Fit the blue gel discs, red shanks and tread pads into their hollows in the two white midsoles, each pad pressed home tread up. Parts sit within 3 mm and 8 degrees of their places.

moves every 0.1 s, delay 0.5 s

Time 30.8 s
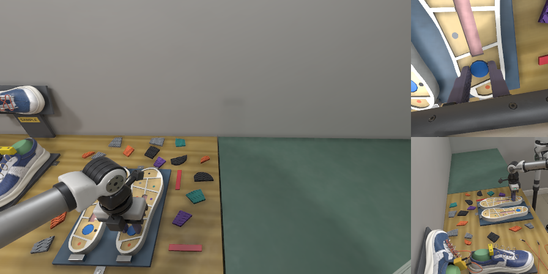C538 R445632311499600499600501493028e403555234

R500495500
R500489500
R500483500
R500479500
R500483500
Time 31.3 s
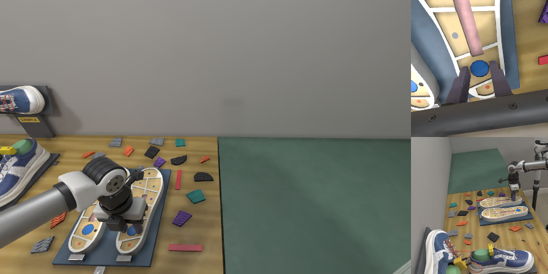C538 R445632311499600499600501493032e403555234

R500489500
R500495500
hold
hold
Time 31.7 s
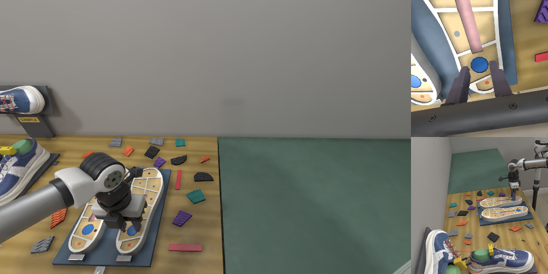C538 R445628311499600499600501493032e404553233

B500501500
B501504500
B502509500
B503513500
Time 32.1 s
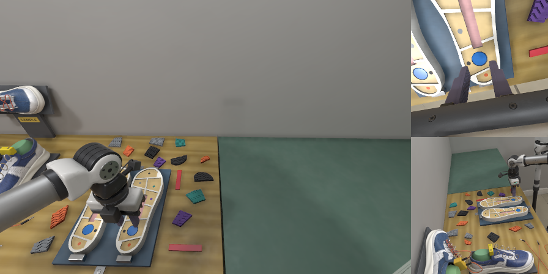C538 R445622311499600499600501493032e405551232

B504517500
B505521500
B506525500
B507529500
B508532500
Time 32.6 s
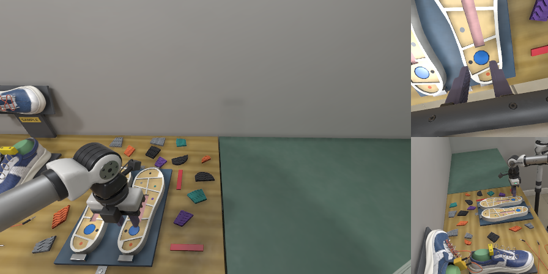C538 R445622311499600499600501493032e404551232

B509534500
B509537500
B509539500
B510541500
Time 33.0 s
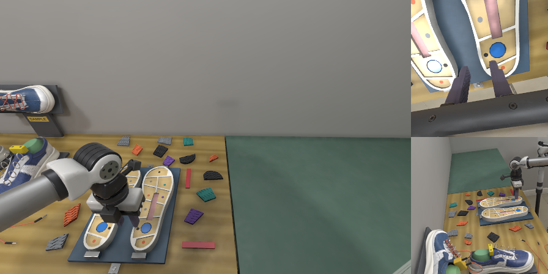C538 R445622311499600499600501493032e405551232

B511542500
B511543500
B510543500
B510543500
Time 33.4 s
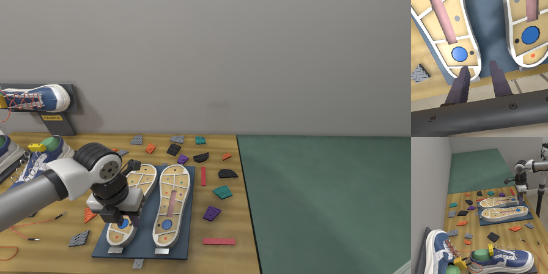C538 R445622311499600499600501493032e404551232

B510543500
B510542501
B510541501
B510539500
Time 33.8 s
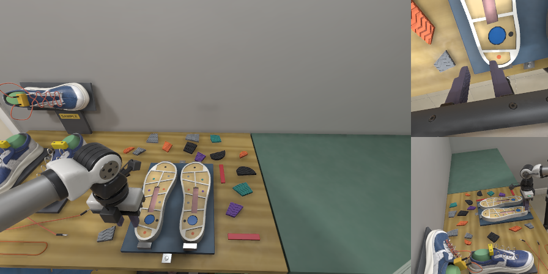C538 R445622311499600499600501493032e405551232

B509536499
B508533500
B507530500
B507527500
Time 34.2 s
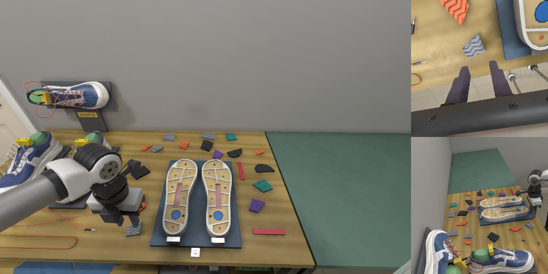C538 R445622311499600499600501493032e405551232

B506524500
B505520500
B504516500
B503511500
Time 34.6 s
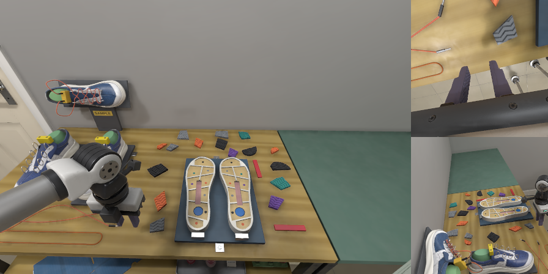C538 R445622311499600499600501493032e405551232

B501507500
hold
hold
hold
